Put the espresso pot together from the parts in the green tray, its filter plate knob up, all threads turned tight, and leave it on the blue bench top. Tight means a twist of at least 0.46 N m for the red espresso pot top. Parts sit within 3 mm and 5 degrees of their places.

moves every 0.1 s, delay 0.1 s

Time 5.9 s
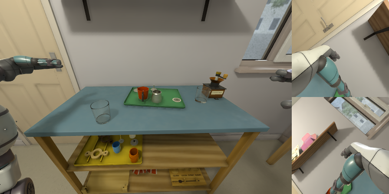C528 R603526317419501559556468577119t521486652i530630654m506630655e602642233 L398518369577506563564487424119t521513652i530370654m506370654e381622280

hold
R500496499e518495478 L500496500e495496496
R500489499e542481447 L500488499e487487489
R500481498e555465430 L500479497e483477485
R500477497e551455434 L500475497e482473484
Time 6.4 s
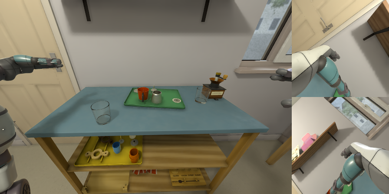C528 R603525317419502559555468577119t521486652i530630654m506630655e610641224 L398517369577506563563487424119t521513652i530370654m506370654e379622279

R500478499e542453444 L500478500e485474485
R500485502e533457453 L500485503e488479486
R501494503e527466461 Le490488487
Re517482476
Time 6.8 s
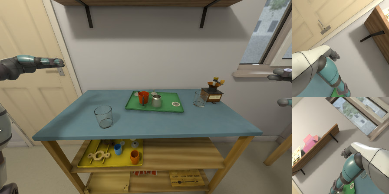C528 R603526319419502559555468577119t521486652i530630654m506630655e630631203 L399518372577506563564487424119t521513652i530370654m506370654e373620275

hold
hold
hold
hold
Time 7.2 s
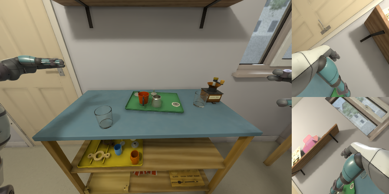C528 R604526320419501559556468577119t521486652i530630654m506630655e634626196 L399518372577506563564487424119t521513652i530370654m506370654e371619274

hold
Ri501500500m501500500 L500500500
Ri503500500m502500500
Rm503500500
Ri503501500
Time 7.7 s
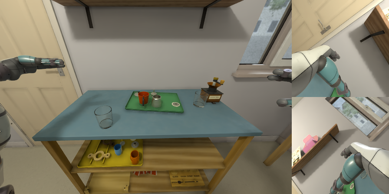C528 R604526320419501559556468577119t521486652i531629654m507630655e634626197 L399518372577506563564487424119t521513652i530370654m506370654e371619274

hold
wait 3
Li499500500m500504500
Li497500500m500529496
Li494500499m501562475
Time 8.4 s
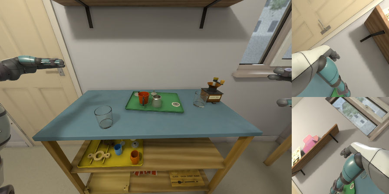C528 R604526320419501559556468577119t521486652i534630654m509630655e634626197 L399518372577506563564487424119t521514652i530370654m506371654e371619274

Li493500499m502564452
Lm502541448
Lm502516468
hold
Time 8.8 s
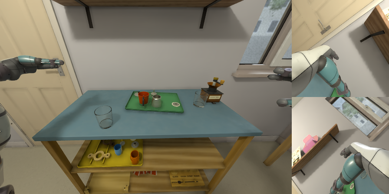C528 R604526320419501559556468577119t521486652i534630654m509630655e634626197 L399518372577506563564487424088t521514652i522371653m507441610e371619274

Lm501502493
hold
Rt500501501i500498501m500498500 Lt500498500i499509502m500500496
R499501501499498503500t500505501i500495501m500495500 L501501501501499500500t500495501i500512502
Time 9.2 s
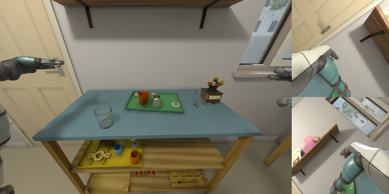C528 R604526320419501559556468577119t521486652i534630654m509630655e634626197 L399518372577506563564487424086t521514652i522371653m509445594e371619274

R498502503499496506500t500508501i500491501m500492500 L503501502502498501500t500492501i500514501
R498503506499493511500t500510501i500491500m500490500 L507503503504497501500t500491501i500511500
R497504507498490515500t500510500i500493499m500489500 L510504504505496501500t500490500i500510500
R495505509497487519500t500510500i500493499m500489500 L513506505506495501500t500489500i500510499
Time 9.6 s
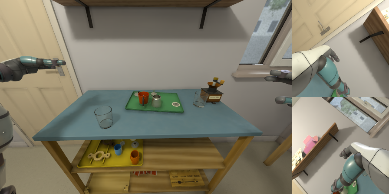C528 R603526321416495554554473580106t522495653i534620656m509622654e633628198 L400518372575505566566490425069t522506653i522386654m509445593e373621274

R494506510497485521500t500510500i500492500m500489500 L514506506507495502500t499489500i500511493
R494506511497484522500t500506500i500496500m500495500 L514507507508494502500t500489500i502511487
R493506511496484522500t500505500i500495500m500496500 L514507507508494502500t500490497i502510484
R493506510496485523500t499500500i500501500m501500500 L514507506508495502500t501490490i502509488
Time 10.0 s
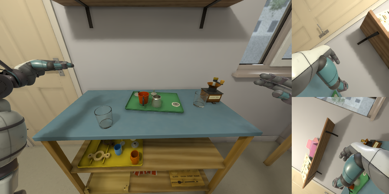C528 R600528324411472537541491591084t522506653i534611655m509609654e626633205 L405521375570500571571499430049t521492653i522402647m509445593e380627273

R492506510497485523500t500506500i500498500m500496500 L515506506507495503500t502489483i502509493
R492506510497485522500t500501500m500499500 L516505507507496504500t502491483i501509498
R492506511496485522500t500503500i500499500m500499500 L516505509506497505500t501492489i500503499
R492506510496485521500t500499500i500498500 L516505509505498506500t500492496i500503500
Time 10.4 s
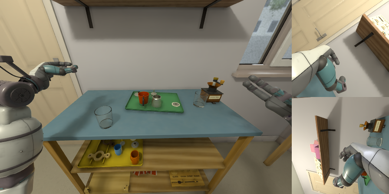C528 R597529327419445520519506598078t521510653i534609655m509607655e615640213 L411523378565495576576510436028t524478638i525413635m509445593e388634272

R491506509497486521500i500498500 L516504509504498506500t500497501i500501500
R491505508497486521500 L516504509504499507500t500499502i501506498m500500498
R490505509497485522500 L517505510503499507500t500500499i500501500m500500499
R490505510496485522500 L517505510503499507500t500496498
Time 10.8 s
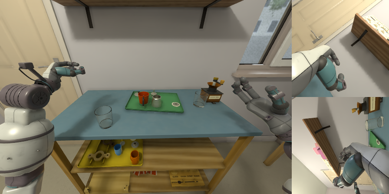C528 R595530331437423507495514599078t521510653i534608655m509607654e603646218 L418525382563497577576521438021t524472635i526417635m509445593e392636273

R489506510495486522500 L517504510504499507500t500494497i500502500
R489507510492487522500 L517504510504499508500t501489497i501509497m500500496
R488508511490489521500 L518503510503499509500t500499500i500499500m500500501
R488509512487490521500 L518503510502500509500t500501501e494495503
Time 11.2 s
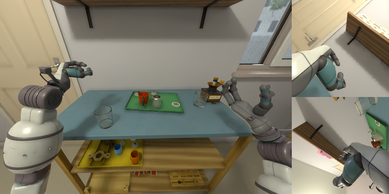C528 R591532335464407504470516594078t521509653i534607655m509607654e591651221 L425527386562500578574532441013t524466632i526421634m509445591e394636274

R487509513485491521500 L518503510502500509500
R487509513484491521500 L518504510502501510500
R488509513484491521500 L518503511502501510500
R488508513485491520500 L518503511501500510500
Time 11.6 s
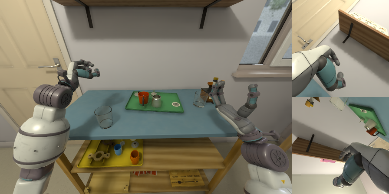C528 R587536341492402520451521585078t521509653i534607655m509607654e593651216 L433528391562506578569544442016t524467633i526417635m509446593e392634275

R488507513485491520500 L518503511501500509500
R489507512484490521500 L518504511501501510500
R489508512484490521500 L517504510502502510500
R490507512484491520500 L515504509501503510500
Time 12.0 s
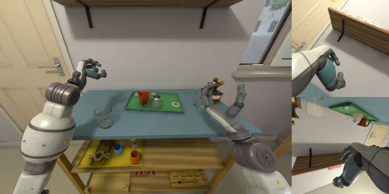C528 R583539347517410541434521572078t521509653i534607655m509607654e615640211 L440530396561514578562554443016t524467633i526417635m509446593e390631279

R489507513484491520500 L513505510500503510500
R489507515483491520500 L512504509500503510500
R487507516483492521500 L512504509501503509500
R485507518483495520500 L512504509501503509500e482483504
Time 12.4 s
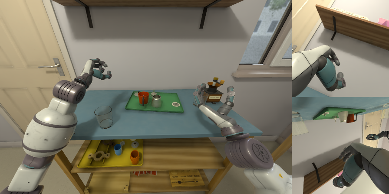C528 R579543354534430563420513559078t521509653i534607655m509607654e635623216 L446532400561522576551563441016t524467633i526417635m509446593e384625281

R481508520482497520500 L512504509500503509500
R478508522481499519500 L512504509500503509500
R477509524480500519500 L512505509500504509500
R477509526479500519500 L513504508500504510500
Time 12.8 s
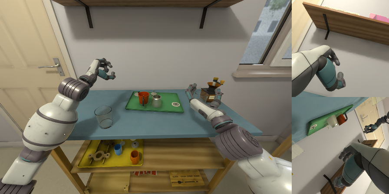C528 R573548362547460578415503553078t521509653i534607655m509607654e637615230 L452534403560530574540569440016t524467633i526417635m509446593e378619283

R477509526479500519500 L513504508500503509500
R477509525480500520500 L513504508501503509500
R478509526480501520500 L513504509501503509500
R479508525480501519500 L512504509500504510500
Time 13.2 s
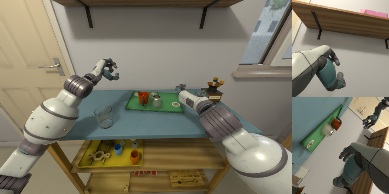C528 R563554373554498584416496554078t521509653i534607655m509607654e629612251 L457537407559537572527574439016t524467633i526417635m509446593e373611286

R479507525481501518500 L512504509500504510500
R477508526482503518500 L512504508500503509500
R474509528483507518500 L513504508500503509500
R470510530483510517500 L513504509500503509500
